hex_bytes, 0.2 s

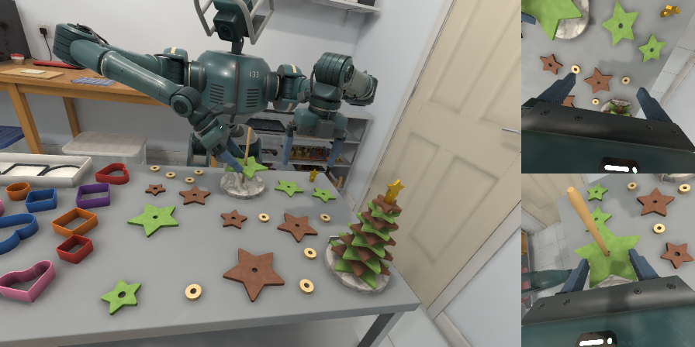R -14 318 607, 71 70 -1, -2 0 -100, 72. L 156 249 526, 0 100 0, 99 0 17, 110. Base. Camera 1205, 7 50 86, 99 -15 0

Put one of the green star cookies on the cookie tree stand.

6C47FC93D8008008005E4800800800800800800000800800800
